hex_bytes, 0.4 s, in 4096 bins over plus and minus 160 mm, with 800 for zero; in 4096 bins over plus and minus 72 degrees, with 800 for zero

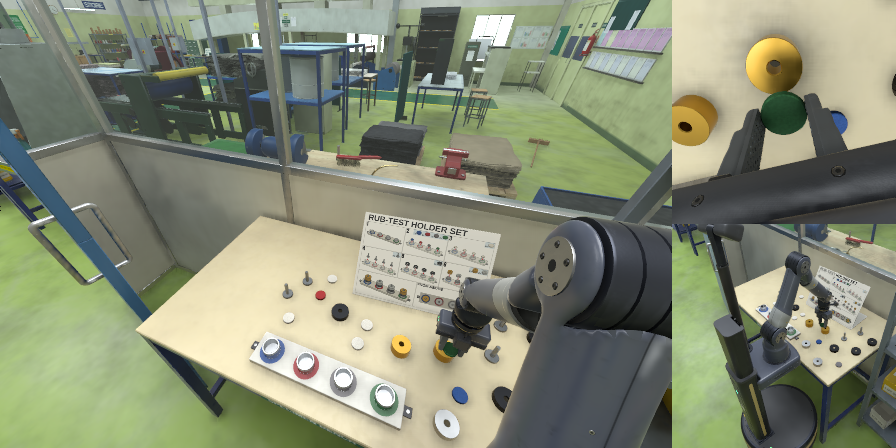R 308 669 329, 0 100 0, 93 0 -38, 38. Base. Camera 753, 0 61 79, 100 0 0

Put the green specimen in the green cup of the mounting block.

3D644C843800800800AD4800800800
